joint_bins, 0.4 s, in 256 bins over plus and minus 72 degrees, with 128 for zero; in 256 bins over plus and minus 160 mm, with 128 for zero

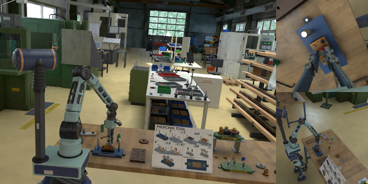R joints -2 25 -37 123 24 39 56, 376 -195 98, 1 -1 -100, -96 29 -1, 19. Torso joints 399. Base. Camera -1326 -420 906, 97 3 -23, 5 -100 8

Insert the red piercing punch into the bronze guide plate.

130 130 130 129 130 126 126 18 128 128 128 128
